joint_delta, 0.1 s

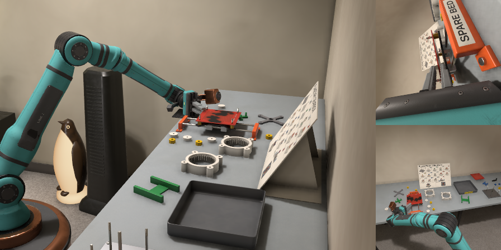R joints -22 28 95 -86 93 34, 876 88 62, 30 -95 -3, -1 3 -100, 12. Base. Camera 358 -1676 687, 23 91 -35, 97 -24 2

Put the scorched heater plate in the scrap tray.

R508499502496493500500 B500500500
